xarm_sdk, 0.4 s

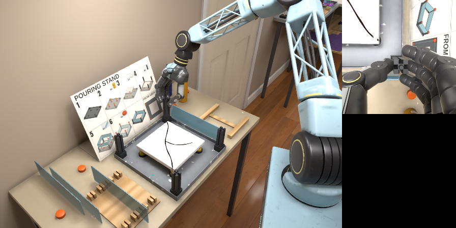R 641 -372 133, 22 33 -92, 93 -36 9, 19, tips 0 -21 176, 30 13 176, 0 21 179, -30 12 176. Base. Camera 251 622 897, 27 -73 -62, -94 -35 0
arm.set_servo_cartesian([640.9, -372.2, 133.4, 174.4, -22.8, 70.8])
arm.set_gripper_position(103)
arm.move_thumb(0.0, -20.6, 175.7)
arm.move_index(30.3, 13.2, 175.6)
arm.move_middle(0.0, 21.2, 178.5)
arm.move_ring(-30.3, 12.4, 175.8)
base.move(0.0, 0.0, 0.0)

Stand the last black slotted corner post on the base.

arm.set_servo_cartesian([641.1, -371.5, 123.9, 174.4, -22.7, 70.8])
arm.set_gripper_position(18)
arm.move_thumb(0.0, -12.6, 172.9)
arm.move_index(30.3, 13.1, 175.6)
arm.move_middle(0.0, 7.1, 174.0)
arm.move_ring(-30.3, 12.3, 175.9)
base.move(0.2, 0.0, 0.0)
